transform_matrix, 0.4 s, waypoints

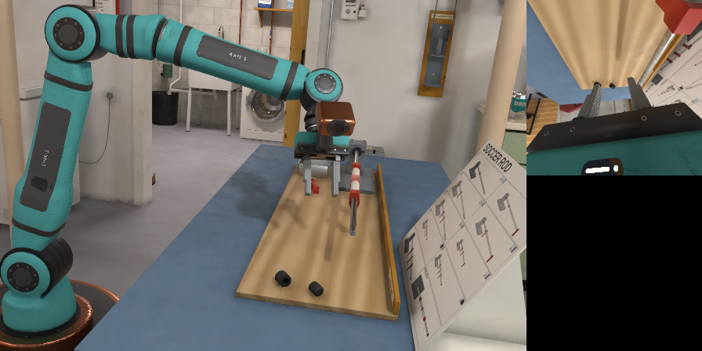R 766 6 940, 16 -51 -84, 95 31 -1, 46. Camera 880 -1003 1264, -22 93 -29, 97 25 6
matrix: -0.268 0.950 0.163 0.766 0.800 0.313 -0.511 0.006 -0.537 -0.006 -0.844 0.940; gripper: 0.046

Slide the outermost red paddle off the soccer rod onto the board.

matrix: -0.056 0.998 0.035 0.829 0.815 0.066 -0.575 0.126 -0.576 -0.004 -0.817 0.942
